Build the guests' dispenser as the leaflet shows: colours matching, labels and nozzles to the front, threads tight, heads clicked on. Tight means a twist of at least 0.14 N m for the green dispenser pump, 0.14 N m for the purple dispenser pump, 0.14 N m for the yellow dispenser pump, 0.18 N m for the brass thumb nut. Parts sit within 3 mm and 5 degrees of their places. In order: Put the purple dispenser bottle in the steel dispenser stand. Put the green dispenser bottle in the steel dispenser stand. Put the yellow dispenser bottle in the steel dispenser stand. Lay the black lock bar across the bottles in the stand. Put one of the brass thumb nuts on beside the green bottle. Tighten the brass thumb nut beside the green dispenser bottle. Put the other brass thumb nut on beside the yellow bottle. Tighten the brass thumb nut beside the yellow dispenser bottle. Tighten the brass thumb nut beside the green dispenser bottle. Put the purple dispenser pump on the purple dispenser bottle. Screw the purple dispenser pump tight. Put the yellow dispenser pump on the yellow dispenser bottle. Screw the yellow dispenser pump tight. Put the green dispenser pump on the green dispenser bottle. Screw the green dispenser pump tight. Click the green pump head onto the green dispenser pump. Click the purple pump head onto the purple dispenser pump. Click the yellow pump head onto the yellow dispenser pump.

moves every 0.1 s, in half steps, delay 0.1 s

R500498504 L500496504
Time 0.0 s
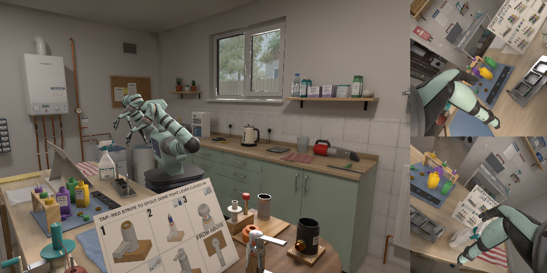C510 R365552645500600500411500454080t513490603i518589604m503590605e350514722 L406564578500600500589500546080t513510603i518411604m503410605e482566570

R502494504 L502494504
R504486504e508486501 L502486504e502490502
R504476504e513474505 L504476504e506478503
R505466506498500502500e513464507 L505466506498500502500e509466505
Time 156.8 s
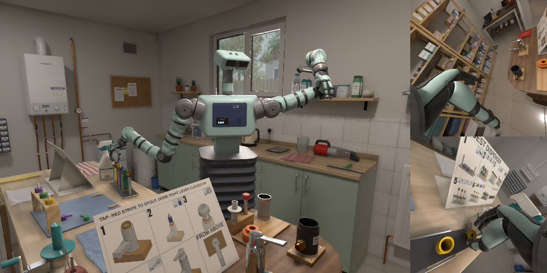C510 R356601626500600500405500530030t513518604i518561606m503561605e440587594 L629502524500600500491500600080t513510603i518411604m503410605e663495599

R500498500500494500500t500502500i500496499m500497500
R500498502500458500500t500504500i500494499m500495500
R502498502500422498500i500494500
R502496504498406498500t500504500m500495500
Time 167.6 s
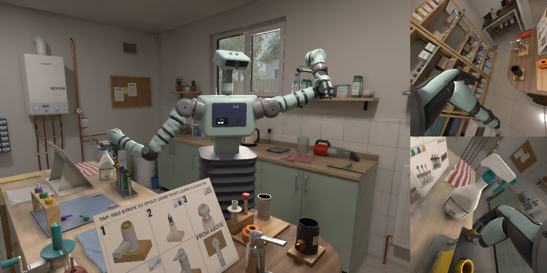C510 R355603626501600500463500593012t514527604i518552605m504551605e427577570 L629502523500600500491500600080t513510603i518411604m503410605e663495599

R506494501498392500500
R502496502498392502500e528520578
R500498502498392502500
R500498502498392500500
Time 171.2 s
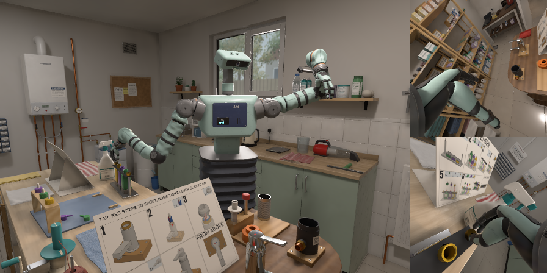C510 R356602626501600501410501543012t512527605i518552605m503552605e434584580 L630502523500600500491500600080t513510603i518411604m503410605e663495599

R502496502496386502500e500492606
R504496502496386500500
R504496504498386498500
R500496502498386500500
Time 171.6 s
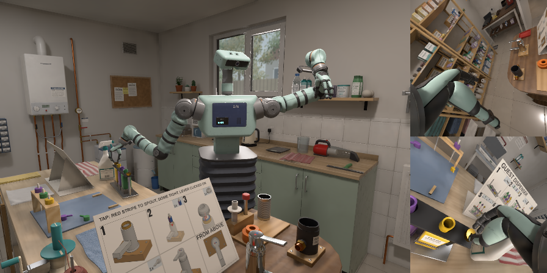C510 R356602626500600501409501458012t512527605i518552605m503552605e433582601 L629502523500600500491500600080t513510603i518411604m503410605e663495599

R498502500496402500500e468444580
R498516500498448498500
R498524500498506498500
R500522498500562498500
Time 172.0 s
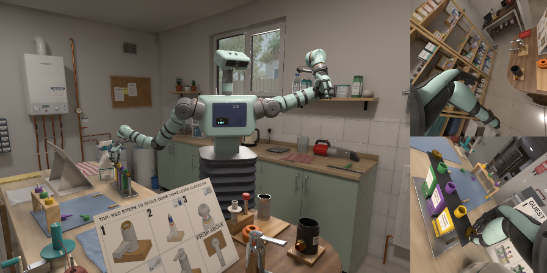C510 R356603627500600500454500411012t513527605i518552605m503552605e427572616 L629502524500600500491500600080t513510603i518411604m503410605e663495599

R498522498500600498500e553560443
R496522498500614498500t502500500e551560421
R494522499500618498500t503499500e542548414
R494522499500618498500e529534409
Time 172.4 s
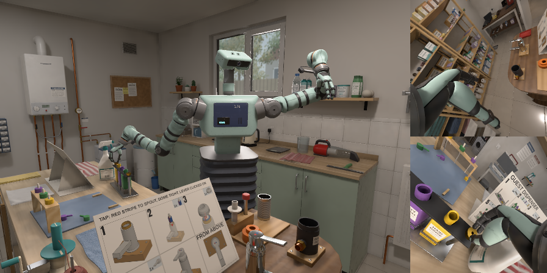C510 R356604627499600500410500456012t510527604i518551605m503552605e435582606 L631502523500600500491500600080t513510603i518411604m503410605e663495599

R496522498500616498500t503500500e513520402
R496522498500616498500t504501500i500502501e498506402
R496520498500616498500e483490407
R494520497500618498500i500503501e470476417
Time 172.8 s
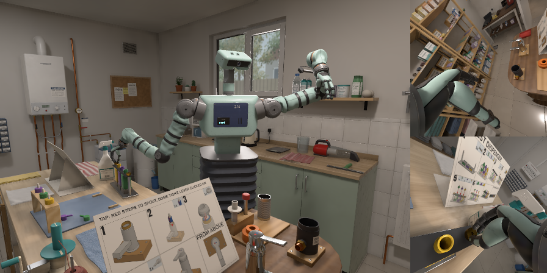C510 R356604627500600499409500541013t511526604i518550604m503552605e436585586 L630502523500600500491500600080t513510603i518411604m503410605e663495599

R494522497502618498500t505502500i500503502
R494520499502616498500i500504502
R494520499502616498500i500505502
R494522499502616498500t505503500
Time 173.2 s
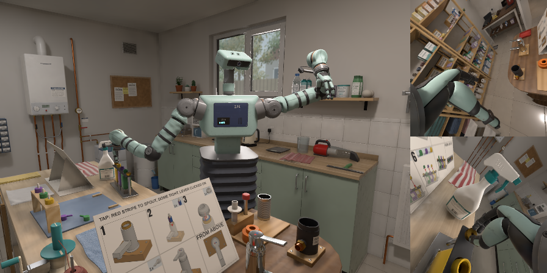C510 R356604627500600499474501596012t512526604i517549605m503552605e425576570 L631502523500600500491500600080t513510603i518411604m503410605e663495599

R492520497502598500500i500506502
R490520497502552500500i501507502
R492520499500516498500t505502501
Rt505501501
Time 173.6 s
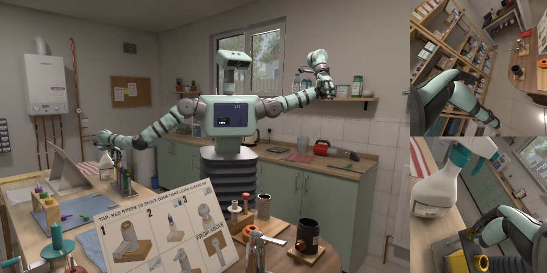C510 R356604627500600501539499592012t512528604i517551605m503553605e412561569 L630502523500600500491500600080t513510603i518411604m503410605e663495599

R492520501m501499500
hold
R494514501t504499501m501498500
R494500503t504499500
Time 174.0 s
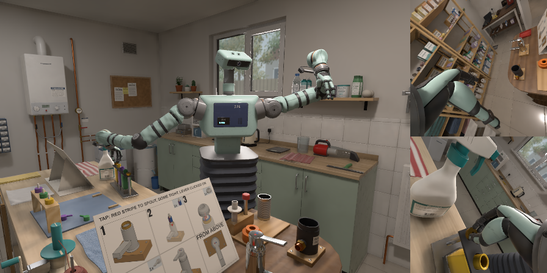C510 R356604626500600501540499592011t513529605i518552605m503553606e411561569 L631502523500600500491500600080t513510603i518411604m503410605e663495599

R496490502498486500500t504498500m500497499
R498490502500446500500t502498500i500502501e543550488
R502492498500414500500t498499500i500497499e566576498
R504492496500402502500t496499500i500496499m500501500e569574511
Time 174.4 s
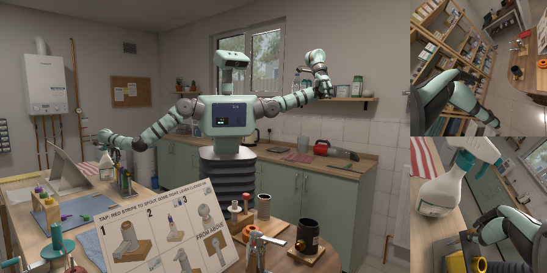C510 R355603627501600500521500598014t517527605i518556607m504551605e415565567 L628501523500600500491500600080t513510603i518411604m503410605e663495599

R506494497500400502500m500501500e567564526
R506494499500400502500
R502498502498400500500
R500500502498400500500e538534563
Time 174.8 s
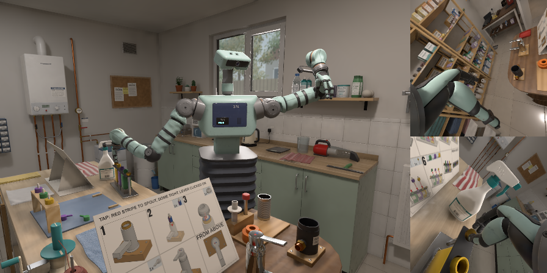C510 R356602626500600500448500585013t513527605i518552606m504552605e430580572 L630502523500600500491500600080t513510603i518411604m503410605e663495599

R500500502498400500500
R500498502498400500500
R502496502498400502500
R502496502498400500500
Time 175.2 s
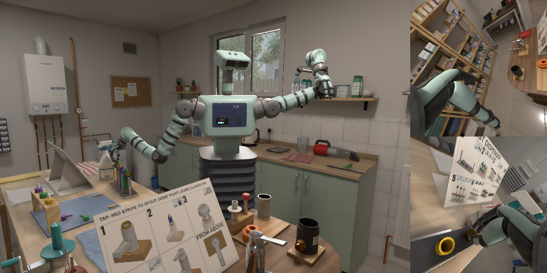C510 R356602626501600501403501525013t513527605i518552606m504552605e436585586 L629502523500600500491500600080t513510603i518411604m503410605e663495599

R502496502498400500500
R502496502496400500500e485470596
R500498502496400498500
R500498504498400498500
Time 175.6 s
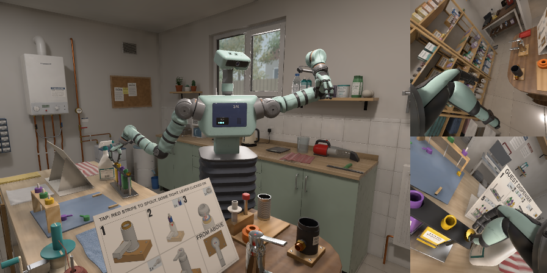C510 R356602626500600501413500450013t513526605i518552606m504552605e434581605 L629502523500600500491500600080t513510603i518411604m503410605e663495599

R500502502498416500500e459450548
R498516500498454500500
R496524498498506500500
R498522498500562498500
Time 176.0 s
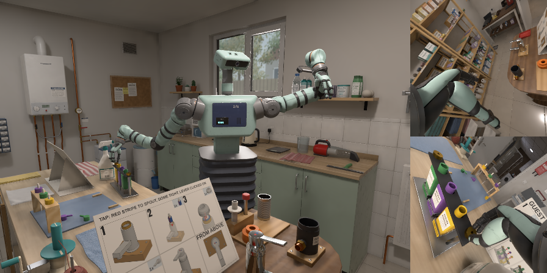C510 R356604627499600499454499411012t513526605i518551605m504550604e427573615 L629502524500600500491500600080t513510603i518411604m503410605e663495599

R498522498502600496500e550560439
R496522498500616496500t501501499m500502501e548560419
R496522498500618496500m500502502e542548412
R496522498500616498500i499502500e529534409
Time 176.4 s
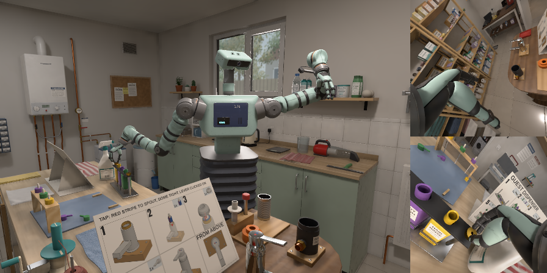C510 R356604627499600500411499455012t511526605i518550605m504550604e434581605 L631502523500600500491500600080t513510603i518411604m503410605e663495599

R496522498500616498500t502502500i499503501m499504503e515518404
R496520496500616498500t502503500e499504406
R494520497500616498500i500504501m500506503
R494522499500618498500t502503500
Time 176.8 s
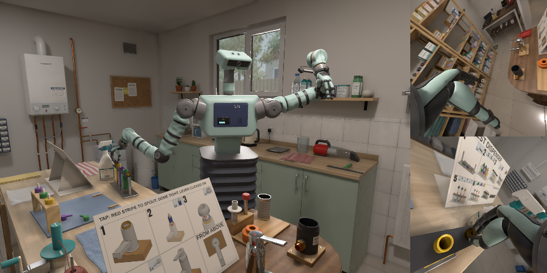C510 R356604627499600499408500540012t512525604i517550605m503549604e436585585 L630502523500600500491500600080t513510603i518411604m503410605e663495599

R492522499500616498500t503504500i500505501m500507503
R492520497500616498500m500507504e443448447
R492520499500616498500i500506502m500507504e433436468
R492522501502616498500t504502500m500507504e425422489
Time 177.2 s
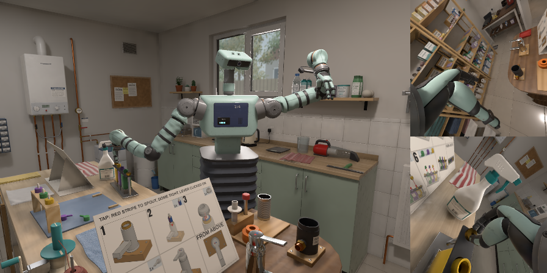C510 R356604627500600499473501596011t511527604i517551605m503551604e425575570 L631502523500600500491500600080t513510603i518411604m503410605e663495599

R492514499502598500500i501504501m500507505
R496498498500552500500t505502500i501498500m500508505
R498490498500498500500t505501500i500497499
R500492500500442502500t500499500i500496499
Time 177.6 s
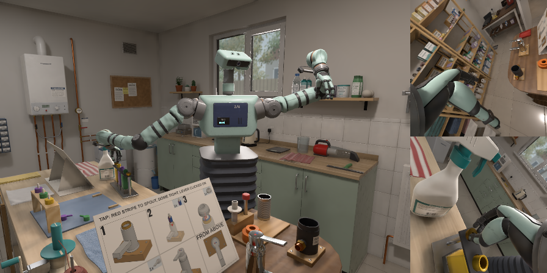C510 R356603627500600500537500593013t514528604i518555606m504553606e412561568 L630502523500600500491500600080t513510603i518411604m503410605e663495599

R502494500500402502500t498498500m500499499
R506492497500388502500m500495497e576580517
R508492497500386502500m500495497e572570539
R504494500500384502500m500497498e559556552
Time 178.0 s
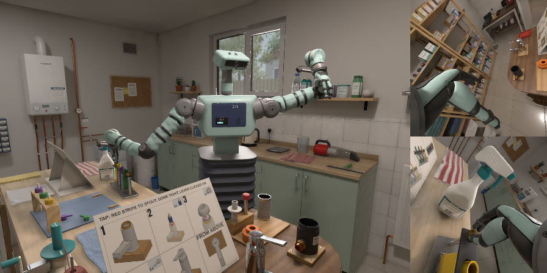C510 R355603626501600499475501597014t514527604i518552605m504555607e424575568 L629502523500600500491500600080t513510603i518411604m503410605e663495599

R500496502500386500500m500498499
R500500504498386500500m500499500
R500500502498386500500
R500498502498386500500
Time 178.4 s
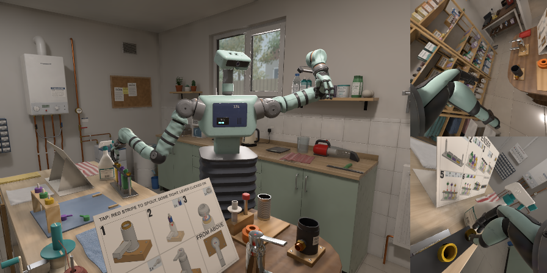C510 R356602626501600501409501542012t513527604i518552605m504552605e434584581 L630502523500600500491500600080t513510603i518411604m503410605e663495599

R500496502496386500500e497488609
R502494502496386500500
R504496504496386500500
R502498502496386500500
